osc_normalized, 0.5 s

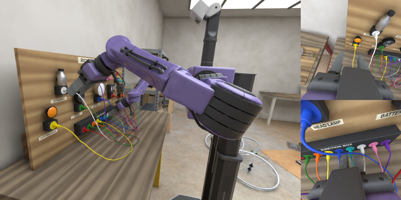R 618 -66 107, 77 -1 -64, -2 -100 -1, 19. L 533 382 341, 76 -2 -64, -2 -100 0, 45. Base. Camera 192 827 435, 17 -96 -22, -98 -19 6

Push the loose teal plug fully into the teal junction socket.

[0.101, 0.007, -0.100, 0.000, 0.000, 0.000, 0.60, 0.000, 0.000, 0.000, 0.000, 0.000, 0.000, 0.05, 0.000, 0.000, 0.000]
